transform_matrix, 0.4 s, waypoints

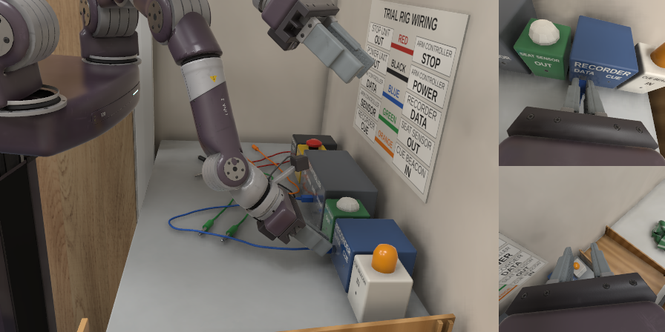R 535 -254 388, 73 -37 -57, -45 -89 0, 34. L 541 -112 48, 77 14 -62, 18 -98 0, 14. Base. Camera 451 -835 483, -6 92 -38, 99 9 6
right matrix: 0.510 -0.448 0.734 0.535 -0.252 -0.894 -0.371 -0.254 0.823 0.004 -0.568 0.388; gripper: 0.034
left matrix: 0.609 0.177 0.773 0.541 0.108 -0.984 0.140 -0.112 0.786 -0.002 -0.618 0.048; gripper: 0.014
base: 0.000 0.000 0.000

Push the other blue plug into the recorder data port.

right matrix: 0.510 -0.448 0.734 0.535 -0.251 -0.894 -0.371 -0.254 0.823 0.005 -0.568 0.388
left matrix: 0.605 0.179 0.776 0.553 0.110 -0.984 0.141 -0.110 0.789 0.000 -0.615 0.049; gripper: 0.000
